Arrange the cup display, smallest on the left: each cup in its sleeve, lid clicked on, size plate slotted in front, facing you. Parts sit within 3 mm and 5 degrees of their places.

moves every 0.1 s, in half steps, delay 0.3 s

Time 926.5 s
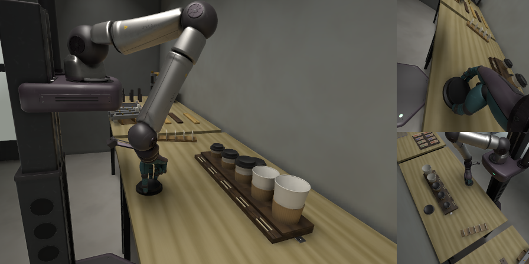C518 R465607432500600500512500599069t515505624i524590625m506590625r490540564l479539558e498478429

R502480500t501505500i500497500m500498500r500500497l500500498
R514462496500502500500t500504500i500498500r500501499l499501499
R531448493500506500500t500503500m500499500l500500501
R557438489500510500500r500501502
R581432488500514500500t500503500i500499500l500499502
R603432484500518500500m500499500r500500502l500500502
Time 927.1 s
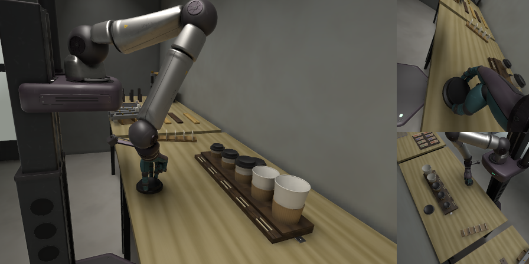C518 R466604432500600500512500599069t515505624i524590625m506589625r490540560l479540554e497475430

R615434485500520500500t500503500r500500502l500500502
R621440486500522500500t500502500
R625444487500522500500r500500502
R627448487500522500500l500499501
R630452488500522500500
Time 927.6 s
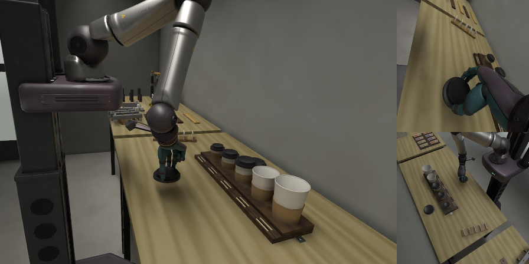C518 R482591429500600500522500598070t515504624i524590625m506589625r490541562l478540556e492461437

R630456488500522500500
R632460488500520498500
R632464488500520498500
R632466488500518498500
R634470488500516498500
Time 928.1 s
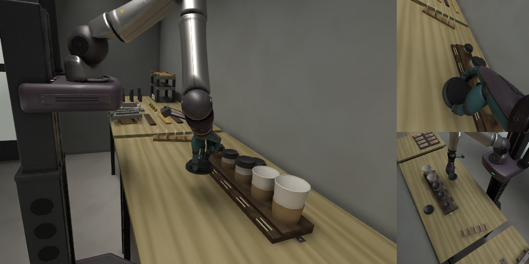C518 R509581427499600500537500593070t515504624i524590625m506589625r491541564l478539558e489454442

R634472488500514498500l501500501
R629480486500510498500
R621486484
R601496485500504498500
R579504486
